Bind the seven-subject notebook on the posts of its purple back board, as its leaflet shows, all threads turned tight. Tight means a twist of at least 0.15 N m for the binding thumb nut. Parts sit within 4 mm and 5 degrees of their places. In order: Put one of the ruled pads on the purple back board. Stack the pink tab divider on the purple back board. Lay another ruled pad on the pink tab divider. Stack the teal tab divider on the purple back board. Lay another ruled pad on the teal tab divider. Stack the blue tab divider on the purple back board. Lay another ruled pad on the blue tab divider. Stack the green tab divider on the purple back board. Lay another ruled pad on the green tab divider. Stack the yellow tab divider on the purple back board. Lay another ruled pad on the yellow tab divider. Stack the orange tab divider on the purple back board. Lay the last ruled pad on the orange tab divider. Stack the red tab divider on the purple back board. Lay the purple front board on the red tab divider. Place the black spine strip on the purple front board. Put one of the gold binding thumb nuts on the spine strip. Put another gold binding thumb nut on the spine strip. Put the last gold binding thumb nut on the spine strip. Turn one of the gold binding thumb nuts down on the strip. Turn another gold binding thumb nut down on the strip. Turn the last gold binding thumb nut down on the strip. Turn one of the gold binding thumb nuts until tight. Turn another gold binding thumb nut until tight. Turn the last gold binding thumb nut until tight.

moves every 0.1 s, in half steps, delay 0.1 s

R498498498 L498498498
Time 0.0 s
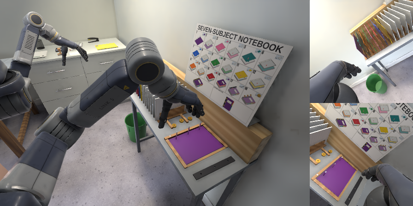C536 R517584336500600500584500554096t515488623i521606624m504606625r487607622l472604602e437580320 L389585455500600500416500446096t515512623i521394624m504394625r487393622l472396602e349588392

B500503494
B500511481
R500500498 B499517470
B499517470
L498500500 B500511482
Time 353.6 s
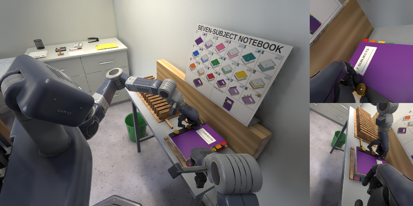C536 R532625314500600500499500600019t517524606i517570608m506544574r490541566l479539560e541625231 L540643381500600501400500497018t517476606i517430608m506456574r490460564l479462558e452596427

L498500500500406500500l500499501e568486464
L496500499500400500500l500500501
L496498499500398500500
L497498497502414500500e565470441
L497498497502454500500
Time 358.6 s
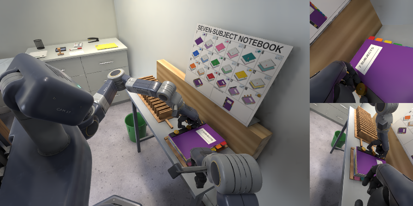C536 R532625314500600500499500600019t517524606i517570608m506544574r490541566l479539560e541625231 L540643381500600500402500480018t517476606i517430607m506456574r490460565l479461559e456598426

L496498499500400500500e571456449
L497498497500398500500
L497498497500414500500e565470441
L497500497502454500500
hold
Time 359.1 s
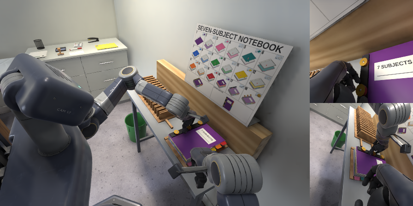C536 R532625314500600500499500600019t517524606i517570608m506544574r490541566l479539560e541625231 L540643381501600500447500415018t517476606i517430607m506456574r490460566l479461560e471590415

hold
hold
Lt500495500i500505500
L498498500498502502500
hold
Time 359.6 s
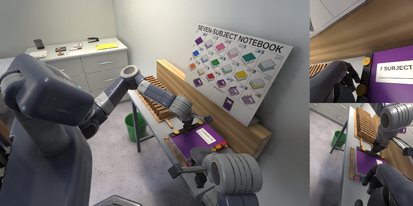C536 R532625314500600500499500600019t517524606i517570608m506544574r490541566l479539560e541625231 L540643381500600501452501412017t517475606i517431608m506456574r490460566l479461560e472590413

L498500502500504500500i500505500
L498500500500506498500t500503500i501505500
L498500500500510500500i501505500
L498500500500526500500t500498499i500502499
L498498500500546500500t501491497i501507496m500500497r500500498l500500498e465504529
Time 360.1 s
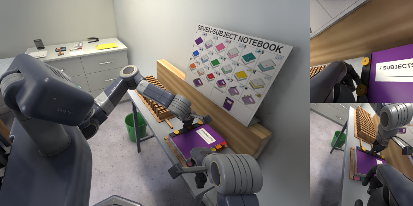C536 R532625314500600500499500600019t517524606i517570608m506544574r490541566l479539560e541625231 L540643381500600500445500416013t517475606i518437608m506456574r490460566l479461560e469590416

L498500500500574500500t501486495i502512493r500500497l501500497
L500500500500598500500t501489495i502511494m500500497e428534555
L500498500500602500500t501488495i502512494m500500497r500500497l501499497e429538550
L500498500498596500500t502487495i503513493m500500497r500500497e442542538
L500498500498590500500t502488494m500500497l500500498
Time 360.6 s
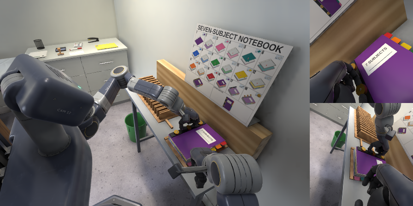C536 R532625314500600500499500600019t517524606i517570608m506544574r490541566l479539560e541625231 L540643381499600501402499481009t517471606i518437608m506456570r490460562l479460556e453598427

L500498498500588498500m500500497r500500497l500500498e484560517
L500498498500588498500t502488494m500500497l500500498
L498500498500592500500e522550495
Re500498500 L499498496500596500500i501514492m500500497r499499498l500499498e538534484
Re503504507 L499498496500602500500
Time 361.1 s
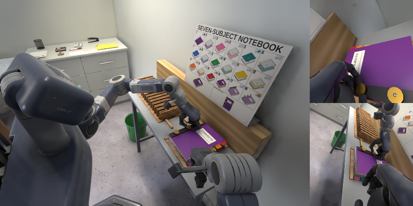C536 R532625314500600500499500600019t517524606i517570608m506544574r490541566l479539560e541625231 L540643381499600500416499555009t517470606i519437608m506456566r491460559l479460553e453610429

L498500498500608498500
L498500498500610498500m500499499r500499499l500499499e588504446
L497500497500608500500
L497498497500572500500
L497498497502528500500r500498499
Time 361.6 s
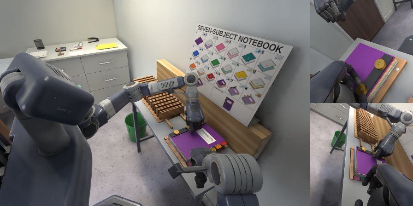C536 R532625314500600500499500600019t517524606i517570608m506544574r490541566l479539560e541625232 L541643380500600500502500600009t517471607i518437608m506455563r490459556l478458552e473613417

L496498499502506500500
hold
Lt502489496i503512494
L496500499502498500500t501496498i501505498
Lt500501500i499500500
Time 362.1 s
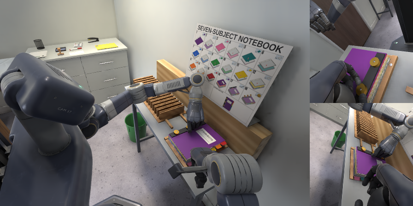C536 R532625314500600500499500600019t517524606i517570608m506544574r490541566l479539560e541625232 L541643380500600499515501599009t517471607i518437608m506455563r490457556l478458551e476613415

L496500499502492500500t500502500i499498500e493496505
L498500500502484500500t500504501i499497500e490496510
L498500502502452500500t500505501i500495500
L499500504502412500500t500505500i499494500m500501504r500500503l501502502e428512555
L497500505500392498500t500502499m500501506r500501504l500501502
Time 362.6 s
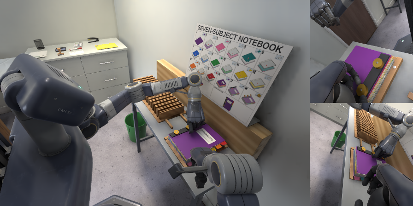C536 R532625313500600500499500600019t517524606i517570608m506544574r490541566l479539560e541625232 L541643380500600500496500600015t517475608i517434608m506455563r490457556l478458551e472613418

L497498503500388498500m500500506r500504505l501502505e415490548
L498496502498394498500m500500506r500502506l500500504e426460535
L498498502498404498500i500501500m500500505r500500504l500501503e447438519
L496500501500410500500m500501504r500499503l500500502
L496500501500414500500r500500502l500500502
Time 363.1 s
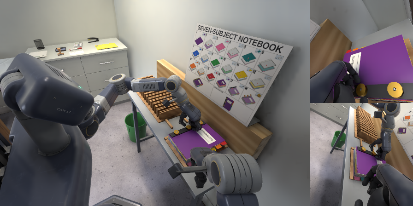C536 R532625314500600500499500600019t517524606i517570608m506544574r490541566l479539560e541625232 L541643381500600500414500551019t517477607i517429608m506456572r490460563l478460557e451606429

L496500499500414498500m500500501e512476491
L496500499500408500500r500500502e546524486
L498500500500398500500i500499500r500500501e567516474
L498500500500392500500l501501501
L496500499500390500500e582456439
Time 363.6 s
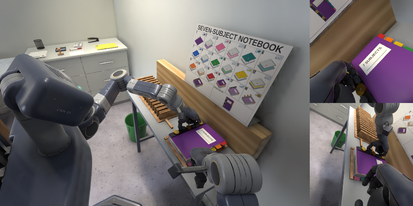C536 R532625314500600500499500600019t517524606i517570608m506544574r490541566l479539560e541625232 L540643381500600500410500457018t517477607i517431607m506457574r490459566l478460559e462599423

L496498499502418500500
L496498499502462500500
L498500502e508492492
hold
hold
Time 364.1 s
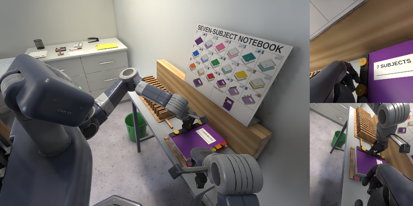C536 R532625314500600500499500600019t517524606i517570608m506544574r490541566l479539560e541625232 L540643381501600500440500420018t517477607i517430608m506456574r490460566l479461559e470593417

Lt500499500i500501500
Lt501495500i501505500
hold
Li500505500
Lt500501500i500505500
Lt499503500i500505500
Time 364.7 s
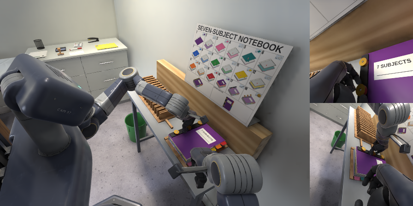C536 R532625314500600500499500600019t517524606i517570608m506544574r490541566l479539560e541625232 L540643381500600500440500420012t517473607i518435608m506456574r490460566l479461559e470593417

Lt500502500i500501500
Lt500495498i501505497m500500499r500500499l500500499
Lt501489496i502509495m500500497r500500497l500500497
Lt501488496i502510495
Lt501490496i502510495m500500497r500500497l501500497
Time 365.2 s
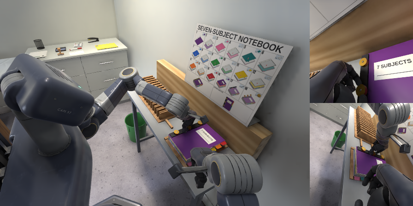C536 R532625314500600500499500600019t517524606i517570608m506544574r490541566l479539560e541625232 L540643381500600500440500420010t517472606i518437608m506456572r490460564l479461557e470593417

L498498500500508500500t501489495i502512494m500500497r500500497l501499498
L498498500500520500500t501491496i502511495m500500497l501499498
L500500500500548500500t500495498i501508497m500500497r500500497l500500498
L500500500500582500500m500500497l500500498e438526547
L500500500500598500500t499494497i502509496m500500497r500500497l500500498
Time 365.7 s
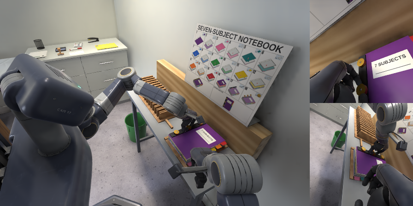C536 R532625314500600500499500600019t517524606i517570608m506544574r490541566l479539560e541625232 L540643381500600500426500433009t519471607i518437608m506456568r490460561l479460554e465595420

L500500500500596500500t499493496i502510495m500500497l500499498e438538539
L500500500500594500500t499491496i502512494r499499498
L500500498500592500500t499489495i502514493m500499498e476550517
L498500498500592500500l500499499
L498500498500594500500i503514492m500499499r500499499
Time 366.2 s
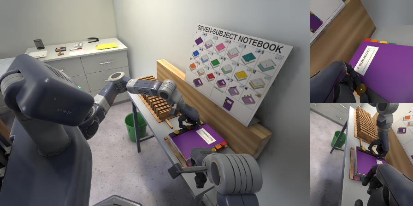C536 R532625314500600500499500600019t517524606i517570608m506544574r490541566l479539560e541625232 L540643381500600500402499517009t519471607i518437608m506456564r490459557l479459552e451606429

L498500498500596500500t498488494
L498500498500600500500i503515491r500499499e553530475
L497500497500606500500t497487494i503516491r500498499
L497500497500610500500e579490452
L497500497500610500500
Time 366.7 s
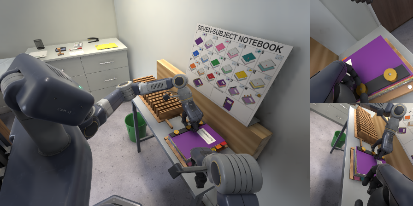C536 R532625314500600500499500600019t517524606i517570608m506544574r490541566l479539560e541625232 L541643380499600500465500594009t520471607i518437608m506455563r490457556l478458551e467615422

L496500499500586498500
L496500499500542498500
hold
hold
hold
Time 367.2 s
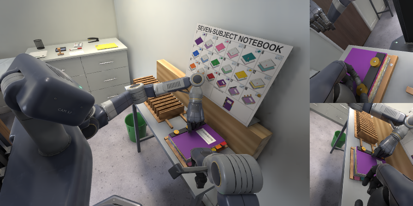C536 R532625314500600500499500600019t517524606i517570608m506544574r490541566l479539560e541625232 L541643380500600500514500599009t519471607i518437608m506455563r490457556l478458551e476613415

Lt499493497i502509496
Re500500500 L496500501500496500500t499500500i500501500e497494503
L496500501500490500500t500502500i500499500
L498500502502480500500t500503500i500497500
L498500502502448500500t500504500i500496500
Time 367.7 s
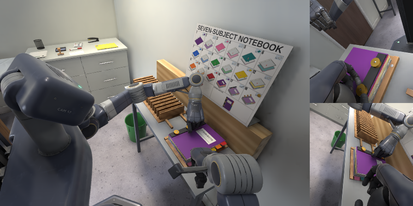C536 R532625314500600500499500600019t517524606i517570608m506544574r490541566l479539560e541625232 L540643380500600500509500600011t519472607i518436609m506455563r490457556l478458551e475613416

L499500504500416498500t499506500i499493499m500501503r500501502l500501501e431514552
L497500503498402498500t498504499m500500506r500504504l501503503
L497498503500398498500t498501499i499497499m500500506r500501505l500502505e424492544
L498498502500400498500m500500506r500501503
L498498500498404498500i500501500m500501505r500499504l500500502e446458522
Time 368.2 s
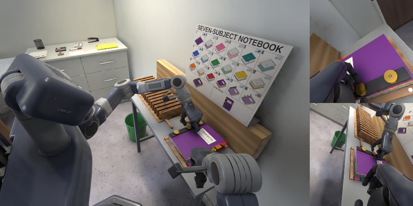C536 R532625314500600500499500600019t517524606i517570608m506544574r490541566l479539560e541625232 L540643381500600501426499568019t517477606i517429608m506456570r490459561l478461555e455612428

L498498500498406500500m500501504l500499503
L496498501498410500500r500499503
L496498499500412498500m500500501r500500502l501500502
L498498500500412500500m500500501l501500501e529462482
L498500500498410500500r500501501
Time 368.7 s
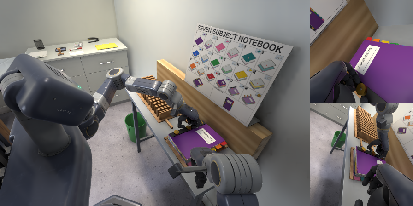C536 R532625314500600500499500600019t517524606i517570608m506544574r490541566l479539560e541625232 L540643381500600501400500496018t517477606i517430608m506457574r490459564l479460558e450599428

L498500500500404500500r500501501l500500501
L496498499500398500500e574458445
L497498497500398500500
L497498497502414500500r500500501e569482442
L496500499502454500500
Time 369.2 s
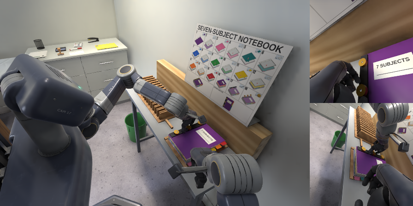C536 R532625314500600500499500600019t517524606i517570608m506544574r490541566l479539560e541625232 L540643381501600500442500418018t517477606i517430608m506457574r490460566l479461559e467590417

hold
L496500499500498502500
hold
hold
Lt500495500i500505500
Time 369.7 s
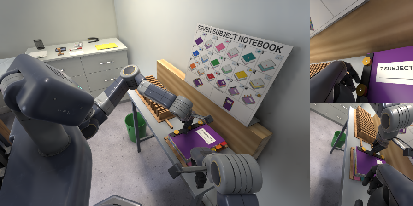C536 R532625314500600500499500600019t517524606i517570608m506544574r490541566l479539560e541625232 L540643381500600501453501412018t517477606i517430608m506457574r490460566l479460559e472589413

L498498502
Li500505500
Lt500501500i501505500
Lt500503500i501505500
Lt500498499i501504498m500500499r500500499
Lt500491497i501508495m500500497r500500497l500500498
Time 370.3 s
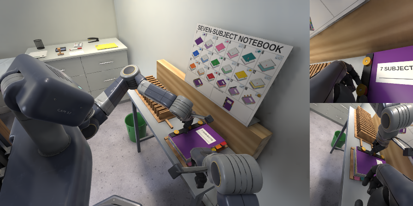C536 R532625314500600500499500600019t517524606i517570608m506544574r490541566l479539560e541625232 L540643381500600501453500412013t517474606i518437608m506457574r490460566l479460559e472589413

Lt501485495i502512493l501500497
L498498500500504500500m500500497r500500497
L498500500500516500500t502485494i503515493m500500497r500500497l501499498
L500500498498536500500m500500497l500500498
L500500498498568500500m500500497r500500497l500500498e449512544
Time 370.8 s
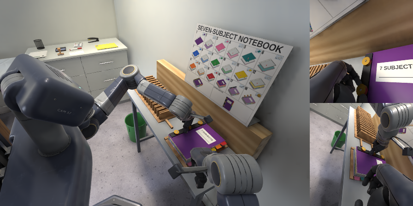C536 R532625313500600500499500600019t517524606i517570608m506544574r490541566l479539560e541625232 L539643381500600501448500414010t518472606i518437608m506457570r490460562l479460556e471589414

L500500498498592500500m500500497r500500497l500500498
L500500498500600500500e428538555
L500500498500598500500t497487494m500500497r500499497l500499498
L500500498500594500500
L498500498498592498500e468560523
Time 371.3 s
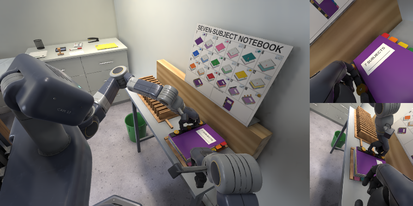C536 R532625314500600500499500600019t517524606i517570608m506544574r490541566l479539560e541625232 L540643381499600500402499478009t521471606i518437608m506457566r491459559l479460553e455597426

L498500498498592498500i502515491m500499498r499499499l500499498
L498500498500594500500
L498500498502596500500
L498500498502600498500m500499499r500499499e552540477
L498500498500602498500
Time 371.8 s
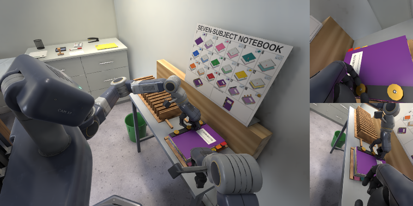C536 R532625314500600500499500600019t517524606i517570608m506544574r490541566l479539560e541625232 L541643380499600500421499561009t521470607i518437608m506456563r490458557l478458551e454613428

Re500500500 L497500497500602500500e573502457
L497500497500602500500
L497500497500596500500
L497500497500562498500
L496500499500524498500t496488494
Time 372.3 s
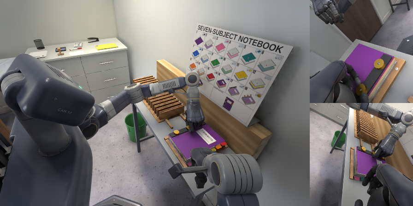C536 R532625314500600500499500600019t517524606i517570608m506544574r490541566l479539560e541625231 L541643380499600500504500600009t520470607i518437608m506455562r490457556l478458551e474614416

hold
hold
L498498500500500500500
hold
hold
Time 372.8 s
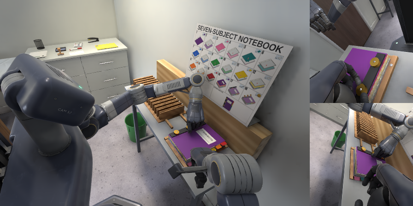C536 R532625314500600500499500600019t517524606i517570608m506544574r490541566l479539560e541625231 L541643380500600499514501599009t520470607i518437609m506455562r490457556l478458551e477614414

Lt495488493i503516490
Lt497489494i503515491
L498500500t498495498i502507497
L498500500502498498500t500501500i500499500
L496500499502494500500t500502500i500498500
L496500499500488500500t500503500i500497500
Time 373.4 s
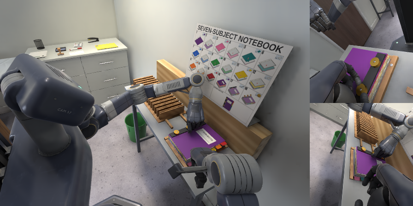C536 R532625314500600500499500600019t517524606i517570608m506544574r490541566l479539560e541625231 L541643380500600500513500599010t520471607i518437609m506455562r490457556l478458551e476614415

L500500500500458500500t499504500i499496500
L499500504502420500500t498506501i499493500m500501504r500502502l500501501e436516549
L497500503500400498500t497505500m500501506r500502506l500502505
L495498503500396498500t498501499i500498499r500500505l500502504e421502548
L498498502498398500500m500500506r500500503l500500504
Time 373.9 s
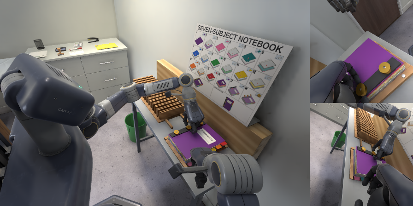C536 R532625314500600500499500600019t517524606i517570608m506544574r490541566l479539560e541625231 L541643380500600501461499592020t518478607i517430608m506456566r490459558l478459552e464617424

L498498502498402498500m500500506r500500502l501501504e445468526
L498498500500406498500m500501505r500500502l501501504
L496500499500408500500t499499500r500500502
L496500499498408500500r500500502e510468494
L496498499498404500500r500500502l500500501e538500484
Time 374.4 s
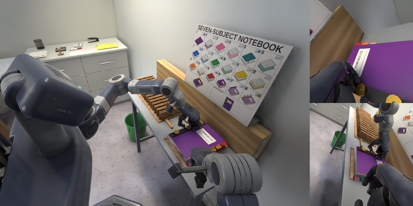C536 R532625314500600500499500600019t517524606i517570608m506544574r490541566l479539560e541625231 L540643381499600501403499523018t517477606i517430608m506457574r490459563l479461559e451607429

L498498500500410498500r500500502
L500498500500446498500
L498498500500482500500r500501501
hold
hold
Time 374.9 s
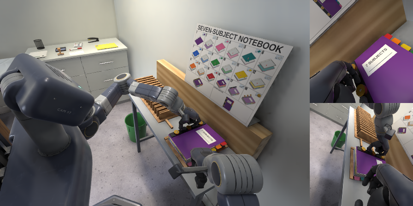C536 R532625314500600500499500600019t517524606i517570608m506544574r490541566l479539560e541625231 L540643381501600500407501464018t517476606i517430607m506457574r490460566l478461560e459605426

Lt501495500i501505500
hold
hold
Lt500503500i500505500
hold
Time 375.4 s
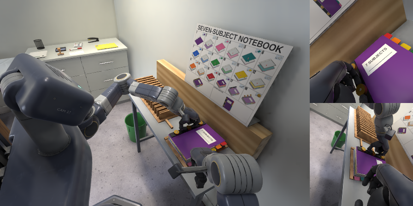C536 R532625314500600500499500600019t517524606i517570608m506544574r490541566l479539560e541625231 L540643381500600500407500464012t517473606i518435608m506457574r490460566l478461560e459605426

Lt500498499i500503499
Lt500491497i501507496m500500497r500500497l501499498
Lt501486495i502512493l501500497
L498498500500502500500t501487495m500500497r500500497l501500497
L498498500500512500500t502486495i503514493m500500497r500500497l501500497
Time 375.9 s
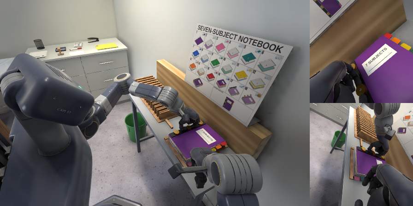C536 R532625314500600500499500600019t517524606i517570608m506544574r490541566l479539560e541625231 L540643381500600500407500464010t517472606i518437607m506457571r490460563l479461557e459605426

L498500500500530500500i503515493m500500497r500500497
L498500500500560500500t501486494m500500497r500500497l500500498e467520517
L500500498500584500500t499486494m500500497r500500497l500500498
L499500496500594500500
L499500496500594500500m500500497r500499498l500499498e498546502
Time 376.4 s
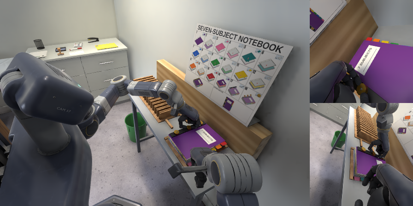C536 R532625314500600500499500600019t517524606i517570608m506544574r490541566l479539560e541625231 L540643381499600500401499514009t520470606i518437608m507457567r490460559l479461554e453610429

L498500498498596500500
L498500498500600500500
L499502496500606498500i503515491m500499498r499499499l500499499
L497502495500610498500e575490460
L497500495500602500500
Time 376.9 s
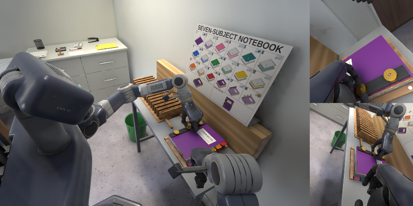C536 R532625314500600500499500600019t517524606i517570608m506544574r490541566l479539560e541625231 L541643380500600500454500589009t521470606i518437608m507456563r490459557l479459552e461620425

L497500497500562500500t497488494m500499500r500499499l500499499
L496500499500522500500
hold
L496500499
Lt498491496i502511494r500499500
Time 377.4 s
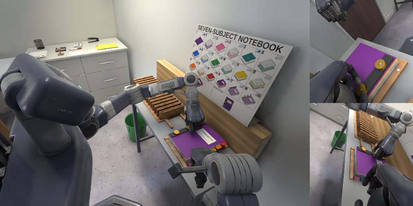C536 R532625314500600500499500600019t517524606i517570608m506544574r490541566l479539560e541625231 L541643380500600499491501600009t520470606i518437608m507455563r490458556l478458551e471617419

Lt499497499i500503499r500499500
Lt501501500i500499500r500501500
Lt500503500i499498500r500501500
Lt500504501i500496500
Lt499505501i499495500l500500501
Lt498505500i499495500m500501505r500501504l500501501
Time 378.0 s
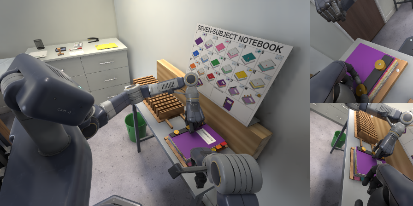C536 R532625314500600500499500600019t517524606i517570608m506544574r490541566l479539560e541625231 L541643380500600500491500600014t520474607i518434608m507455563r490458556l478458551e472617419

Lt498502499i499497499m500502507l501502505
Lt498500499m500502508r500501507l500501503
Lm500500506l501501505
Lm500499504r500500504l500501504
hold
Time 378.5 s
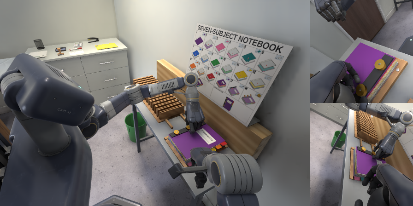C536 R532625314500600500499500600019t517524606i517570608m506544574r490541566l479539560e541625231 L541643380500600500491500600018t517476606i517430608m507457573r490460564l479460557e471617419

L498496500r500500502
L498488500500494498500m500500501l501500501
L500482500500486498500e490488508
L507476506501470494500e480484516
L514476509505454489500e466490523
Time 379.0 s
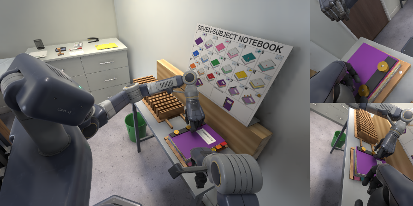C536 R532625314500600500499500600019t517524606i517570608m506544574r490541566l479539560e541625231 L541640380501600501483500598018t517476606i517430608m506456574r490460566l479461559e470615420

L525484516508436481500e458494529
L535492518511422478500e455490529
L539498519516418477500e460474522
L539500519519418480500e484458507
L537504517518424484500e501448494
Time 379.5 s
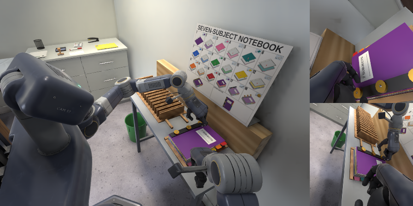C536 R531625314500600500499500600019t517524606i517570608m506544574r490541566l479539560e541625231 L551637386512597520419498559018t517476606i517430608m506456574r490460566l479461559e459608426

L532506513518434486500e518452484
L519514508512452491500e522470483
L507520504507470495500
L502518502502484498500
L498512500500492500500
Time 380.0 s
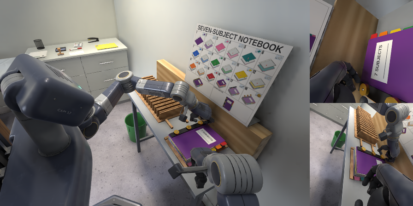C536 R532625314500600500499500600019t517524606i517570608m506544574r490541566l479539560e541625231 L556641389508594533403500524018t517476606i517430608m506456574r490460566l479461559e462601423

L496506499500496500500
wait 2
Lt500499500i500501500
Lt500495500i500505500
L500498500
L500498498500502500500i500505500
